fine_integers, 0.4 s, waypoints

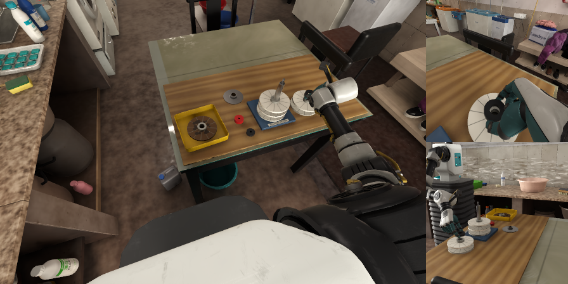R 502 -634 87, 47 17 -87, 33 -94 0, 25, tips 15 18 124, 14 72 125, 6 43 68, -10 40 61, -21 40 55. Base. Camera 69 -28 670, 48 -16 -86, -31 -95 0
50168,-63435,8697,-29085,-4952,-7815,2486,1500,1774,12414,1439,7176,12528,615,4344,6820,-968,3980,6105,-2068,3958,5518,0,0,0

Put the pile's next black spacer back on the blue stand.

50354,-58863,17219,-29169,-4764,-7798,1053,1597,3341,12141,1625,5705,12227,616,4346,6433,-966,4074,5741,-2095,4061,5256,8,36,0
